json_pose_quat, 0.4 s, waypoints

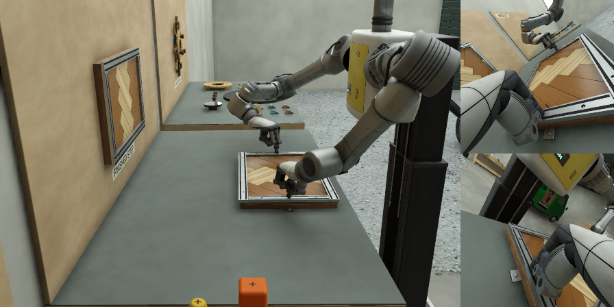R 375 -114 44, -25 22 -94, -72 61 33, 0, tips 23 48 87, 18 52 135, 7 47 81, -11 43 72. L 376 297 44, 15 -31 -94, -38 86 -34, 0, tips 22 -47 87, 19 -49 134, 7 -47 80, -11 -43 72. Base. Camera 533 1484 579, 1 -95 -32, -100 0 -2
{"right": {"position": [0.375, -0.114, 0.044], "rotation": [0.068, 0.412, -0.895, -0.155], "gripper": 0.000, "thumb": [0.023, 0.048, 0.087], "index": [0.018, 0.052, 0.135], "middle": [0.007, 0.047, 0.081], "ring": [-0.011, 0.043, 0.072]}, "left": {"position": [0.376, 0.297, 0.044], "rotation": [0.041, -0.207, 0.963, -0.169], "gripper": 0.000, "thumb": [0.022, -0.047, 0.087], "index": [0.019, -0.049, 0.134], "middle": [0.007, -0.047, 0.080], "ring": [-0.011, -0.043, 0.072]}, "base": [0.000, 0.000, 0.000]}

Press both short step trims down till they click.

{"right": {"position": [0.375, -0.113, 0.048], "rotation": [0.068, 0.412, -0.896, -0.150], "index": [0.019, 0.053, 0.135]}, "left": {"position": [0.378, 0.298, 0.050], "rotation": [0.035, -0.208, 0.964, -0.160], "thumb": [0.022, -0.048, 0.086], "index": [0.018, -0.053, 0.135], "middle": [0.007, -0.047, 0.081]}}
